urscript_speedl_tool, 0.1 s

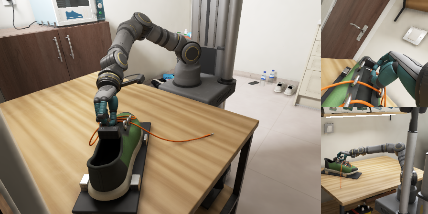R -130 275 401, 13 82 -55, -23 -52 -82, 0, tips 15 33 90, 16 47 91, 6 37 56. Base. Camera 1193, -2 48 87, 100 4 0

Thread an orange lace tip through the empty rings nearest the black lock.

speedl(in_tool([0.018, -0.002, 0.002, 0.01, 0.25, -0.12]), a=5)
rq_move(255)
set_thumb([0.001, 0.010, -0.009])
set_index([0.000, 0.000, 0.000])
set_middle([0.000, 0.000, 0.000])
set_base([0.000, 0.000, 0.00])
